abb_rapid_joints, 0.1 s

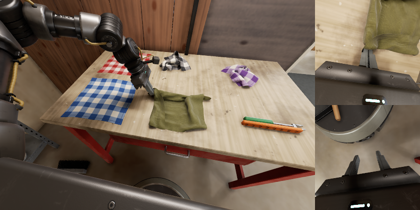R joints 16 62 -121 99 14 -15 16, 32 -367 385, -3 34 -94, 98 -16 -9, 49. L joints 113 31 -114 107 -47 21 82, 524 117 851, 0 -42 -91, -100 -1 0, 2. Torso joints 558. Base. Camera 125 14 1249, 63 12 -77, 18 -98 0
T_ROB_R: MoveAbsJ [15.9,61.9,-120.6,98.8,14.1,-15.5,15.9], vmax, fine, tool0;
T_ROB_R: g_MoveTo 49.2;
T_ROB_L: MoveAbsJ [113.1,31.0,-114.3,106.6,-47.5,20.6,82.3], vmax, fine, tool0;
T_ROB_L: g_MoveTo 1.9;
Set_torso [558.3];
Set_base [0.0,0.0,0.0];

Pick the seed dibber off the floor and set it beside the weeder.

T_ROB_R: MoveAbsJ [12.7,58.2,-120.0,98.5,15.7,-15.4,15.6], vmax, fine, tool0;
T_ROB_R: g_MoveTo 46.1;
T_ROB_L: g_MoveTo 0.0;
Set_base [-0.1,0.0,0.0];
